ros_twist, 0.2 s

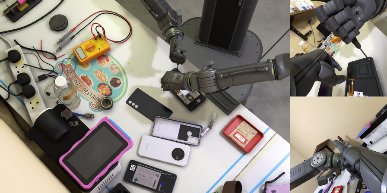R 392 -43 143, 35 93 13, 92 -37 16, 0, tips 59 78 67, 19 36 49, 5 34 43, -10 33 39, -23 30 41. L 455 -99 38, 0 -21 -98, 0 98 -21, 6, tips 12 -26 105, 13 -52 105, 5 -37 62, -8 -34 56, -18 -33 50. Base. Camera 1045 67 1380, -36 -16 -92, -34 94 -3

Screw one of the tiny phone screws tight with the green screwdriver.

right_twist: {linear: {x: -0.098, y: -0.016, z: -0.006}, angular: {x: 0.02, y: 0.01, z: 1.91}}
right_gripper: {position: 0.000}
right_thumb: {thumb_x: 0.000, thumb_y: 0.000, thumb_z: 0.000}
right_index: {index_x: 0.000, index_y: 0.000, index_z: 0.000}
right_middle: {middle_x: 0.000, middle_y: 0.000, middle_z: 0.000}
right_ring: {ring_x: 0.000, ring_y: 0.000, ring_z: 0.000}
right_little: {little_x: 0.000, little_y: 0.000, little_z: 0.000}
left_twist: {linear: {x: 0.000, y: 0.000, z: 0.000}, angular: {x: 0.00, y: 0.00, z: 0.00}}
left_gripper: {position: 0.006}
left_thumb: {thumb_x: 0.000, thumb_y: 0.000, thumb_z: 0.000}
left_index: {index_x: 0.000, index_y: 0.000, index_z: 0.000}
left_middle: {middle_x: 0.000, middle_y: 0.000, middle_z: 0.000}
left_ring: {ring_x: 0.000, ring_y: 0.000, ring_z: 0.000}
left_little: {little_x: 0.000, little_y: 0.000, little_z: 0.000}
cmd_vel: {linear: {x: 0.000, y: 0.000}, angular: {z: 0.00}}
